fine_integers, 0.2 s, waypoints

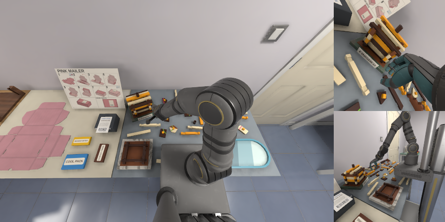R 371 231 117, 0 0 -100, 93 37 1, 22, tips 12 22 105, 17 56 105, 3 57 106. Base. Head 0 58. Camera 8 159 745, 53 0 -85, 0 -100 0
37052,23132,11746,17671,25956,101,2235,1227,2185,10471,1738,5644,10511,297,5718,10557,0,0,0,-3,10135

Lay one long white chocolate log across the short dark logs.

34908,27235,8126,21329,23025,46,2253,1243,2140,10472,1724,5645,10512,300,5725,10554,80,-27,1,-23,10076
